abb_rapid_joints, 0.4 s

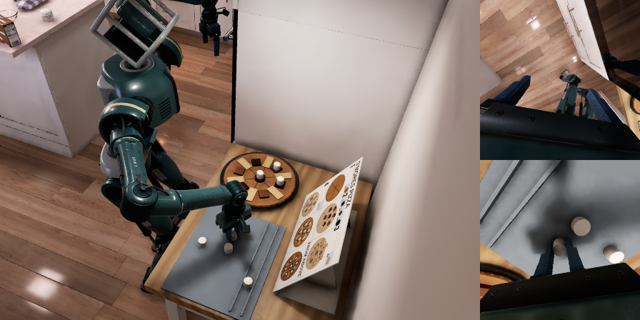R joints 100 72 -120 108 -93 71 -97, 400 -369 31, -2 0 -100, -73 -68 1, 25. L joints 47 131 -37 127 121 -86 40, 221 444 264, 1 0 -100, 52 -85 0, 110. Torso joints 409. Base. Camera 459 -1181 1176, -4 71 -70, 100 8 3
T_ROB_R: MoveAbsJ [99.9,71.6,-119.7,107.9,-93.0,70.5,-96.8], vmax, fine, tool0;
T_ROB_R: g_MoveTo 24.9;
T_ROB_L: MoveAbsJ [46.7,130.9,-36.7,127.5,121.4,-86.4,40.2], vmax, fine, tool0;
T_ROB_L: g_MoveTo 110.0;
Set_torso [409.1];
Set_base [0.0,0.0,0.0];

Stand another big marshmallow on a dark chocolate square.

T_ROB_R: MoveAbsJ [102.1,72.3,-118.1,109.1,-91.6,73.9,-96.7], vmax, fine, tool0;
T_ROB_R: g_MoveTo 22.2;
Set_base [-0.1,-0.2,0.0];
